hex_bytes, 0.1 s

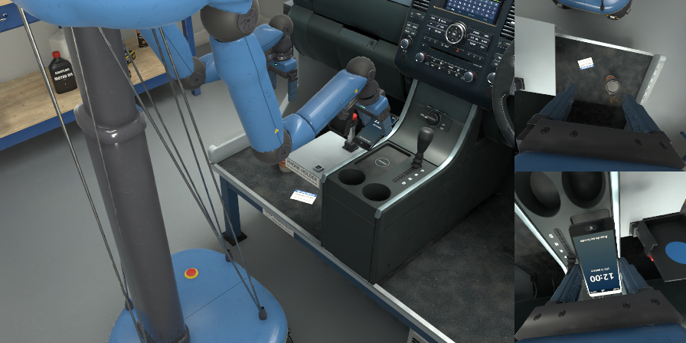R 299 899 1345, 31 92 25, -63 0 78, 66. L 35 921 1599, -1 100 0, -64 0 77, 88. Base. Camera 1051, -3 61 79, 100 5 0

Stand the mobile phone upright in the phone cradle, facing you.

7D788B71F807621803660800800800800800800116800800800
